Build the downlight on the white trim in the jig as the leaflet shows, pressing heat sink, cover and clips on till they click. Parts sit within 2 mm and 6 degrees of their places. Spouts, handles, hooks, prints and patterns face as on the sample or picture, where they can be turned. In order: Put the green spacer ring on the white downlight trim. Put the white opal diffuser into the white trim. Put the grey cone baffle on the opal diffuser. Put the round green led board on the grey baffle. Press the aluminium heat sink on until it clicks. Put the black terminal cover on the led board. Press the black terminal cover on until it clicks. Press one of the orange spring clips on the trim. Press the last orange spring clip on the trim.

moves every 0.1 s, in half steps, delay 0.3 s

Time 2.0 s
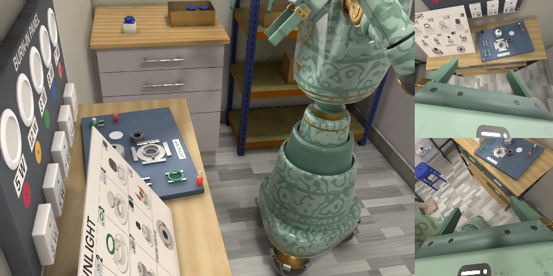C535 R540603578480573435406504534110e530591677 L537582465434574486507525597110e618593449

hold
B501502501
B504508503
B509516505
R499500496 L499502496 B513525508
B517533511
B520540513
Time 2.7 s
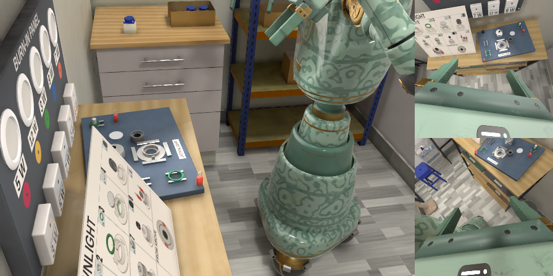C535 R539603576480573435406504533110e530591676 L537582463434573485506525597110e618593448

B523546515
B526552517
B528555518
B529558519
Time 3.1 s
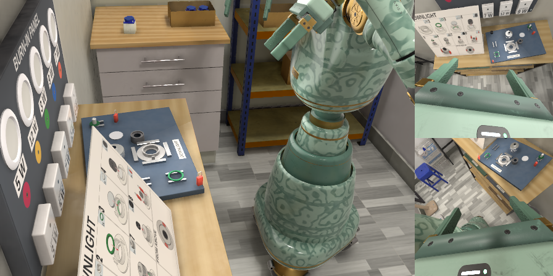C535 R534603558482573434405504530110e522591660 L535582445434573483503525597110e617593434

B529559520
B530560520
B530559519
B529557519
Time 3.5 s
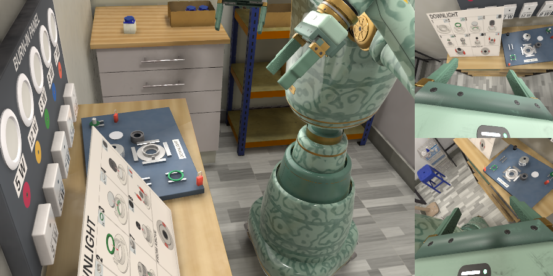C535 R526603528486573434403504525110e510591630 L534582415435574480498525597110e616593410

B526553518
B524548516
B522542514
B518535512
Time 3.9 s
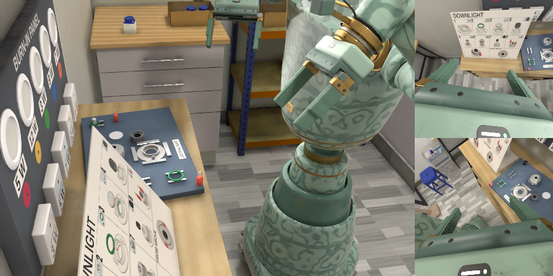C535 R520603497490574433402504520110e498591598 L534583385437574476493525597110e617593384

B514528509
B510520506
B507512504
hold
